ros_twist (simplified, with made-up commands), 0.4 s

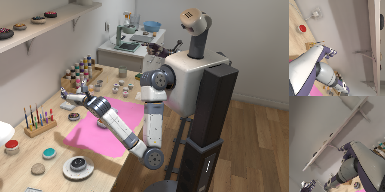R 482 -65 427, -27 96 11, 93 23 27, 72, tips 15 -12 123, 15 106 124, 6 44 74, -10 40 66, -22 39 60. L 313 503 402, 91 -37 17, -41 -81 42, 96, tips 15 12 123, 21 -106 124, 4 -106 125, -13 -107 122, -28 -104 102. Base. Camera -752 922 1030, 67 -53 -51, -58 -81 8

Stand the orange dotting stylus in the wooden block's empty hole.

right_twist: {linear: {x: 0.000, y: 0.000, z: 0.000}, angular: {x: 0.00, y: 0.00, z: 0.00}}
right_gripper: {position: 0.072}
right_thumb: {thumb_x: 0.000, thumb_y: 0.000, thumb_z: 0.000}
right_index: {index_x: 0.000, index_y: 0.000, index_z: 0.000}
right_middle: {middle_x: 0.000, middle_y: 0.000, middle_z: 0.000}
right_ring: {ring_x: 0.000, ring_y: 0.000, ring_z: 0.000}
right_little: {little_x: 0.000, little_y: 0.000, little_z: 0.000}
left_twist: {linear: {x: 0.000, y: 0.000, z: 0.000}, angular: {x: 0.00, y: 0.00, z: 0.00}}
left_gripper: {position: 0.096}
left_thumb: {thumb_x: 0.000, thumb_y: 0.000, thumb_z: 0.000}
left_index: {index_x: 0.000, index_y: 0.000, index_z: 0.000}
left_middle: {middle_x: 0.000, middle_y: 0.000, middle_z: 0.000}
left_ring: {ring_x: 0.000, ring_y: 0.000, ring_z: 0.000}
left_little: {little_x: 0.000, little_y: 0.000, little_z: 0.000}
cmd_vel: {linear: {x: 0.019, y: -0.023}, angular: {z: 0.543}}
